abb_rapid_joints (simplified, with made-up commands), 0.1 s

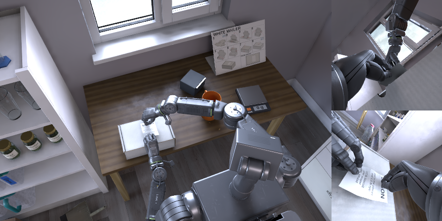R joints 82 0 -92 56 100 -36 -20, 597 173 107, 7 19 -98, 37 91 20, 0, tips 12 35 104, 18 43 105, 4 41 105, -10 43 102, -23 44 92. L joints -9 25 -18 121 -82 -22 95, 513 177 116, 93 -7 -36, -36 6 -93, 0, tips 13 -34 104, 21 -42 105, 2 -42 106, -10 -38 101, -23 -40 92. Torso joints 640. Base. Camera -131 293 1261, 55 -17 -82, -34 -94 -3
T_ROB_R: MoveAbsJ [82.0,-0.2,-92.2,55.6,99.9,-36.4,-19.9], v10, fine, tool0;
T_ROB_R: g_MoveTo 0.0;
T_ROB_R: Set_thumb [12.1,35.1,103.9];
T_ROB_R: Set_index [17.8,42.7,105.5];
T_ROB_R: Set_middle [3.7,41.3,104.9];
T_ROB_R: Set_ring [-10.1,42.6,102.3];
T_ROB_R: Set_little [-23.5,44.1,91.7];
T_ROB_L: MoveAbsJ [-9.4,24.5,-17.7,120.5,-81.6,-21.8,94.5], v10, fine, tool0;
T_ROB_L: g_MoveTo 0.0;
T_ROB_L: Set_thumb [12.7,-34.3,104.2];
T_ROB_L: Set_index [20.6,-41.7,105.4];
T_ROB_L: Set_middle [2.5,-42.1,105.7];
T_ROB_L: Set_ring [-10.1,-38.5,100.7];
T_ROB_L: Set_little [-22.7,-40.2,92.1];
Set_torso [640.1];
Set_base [0.0,0.0,0.0];

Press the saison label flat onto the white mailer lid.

T_ROB_R: MoveAbsJ [80.8,-0.8,-92.1,54.4,99.6,-35.7,-21.0], v60, fine, tool0;
T_ROB_R: g_MoveTo 0.4;
T_ROB_R: Set_thumb [13.0,38.7,102.7];
T_ROB_R: Set_index [17.3,39.8,104.4];
T_ROB_R: Set_middle [3.4,40.2,104.3];
T_ROB_R: Set_ring [-10.1,43.3,102.3];
T_ROB_R: Set_little [-23.4,44.3,91.7];
T_ROB_L: MoveAbsJ [-9.4,24.5,-17.8,120.5,-81.6,-21.7,94.5], v10, fine, tool0;
T_ROB_L: Set_thumb [13.4,-51.6,96.5];
T_ROB_L: Set_index [16.7,-32.1,101.5];
T_ROB_L: Set_middle [4.0,-36.3,102.9];
T_ROB_L: Set_ring [-10.1,-38.2,100.6];
T_ROB_L: Set_little [-22.6,-40.1,92.1];
